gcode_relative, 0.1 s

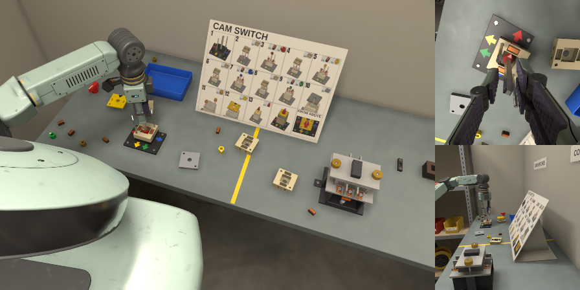R 663 86 112, 0 0 -100, 96 29 0, 22. Base. Camera 24 -224 885, 59 7 -80, 16 -99 2

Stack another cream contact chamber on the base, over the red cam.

G91 G1 X-0.4 Y-0.7 Z20.1 A0.0 B-0.2 C0.0 S62.4
